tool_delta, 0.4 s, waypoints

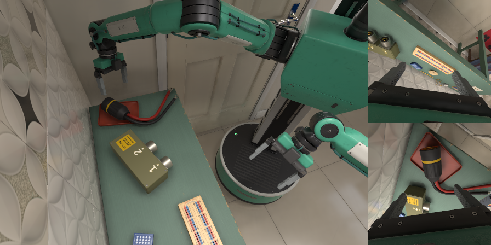R -245 640 624, 5 95 -31, 51 24 83, 110. L 294 629 271, -55 78 -29, 67 21 -71, 110. Camera 1624, 4 82 58, 100 -5 0

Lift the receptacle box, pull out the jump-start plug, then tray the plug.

done
